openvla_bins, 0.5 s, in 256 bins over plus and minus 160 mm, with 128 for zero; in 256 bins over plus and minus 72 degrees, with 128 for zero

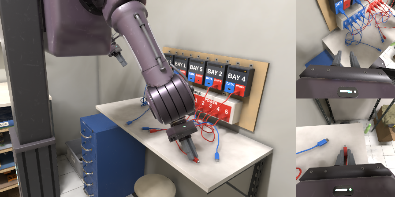R 161 208 787, 37 90 -23, -77 16 -61, 11. L -139 -202 1267, 57 80 17, -14 30 -94, 26. Base. Camera 453, 5 -95 -31

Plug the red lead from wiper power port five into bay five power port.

130 66 131 129 115 124 0 128 128 128 128 128 128 61 128 128 128
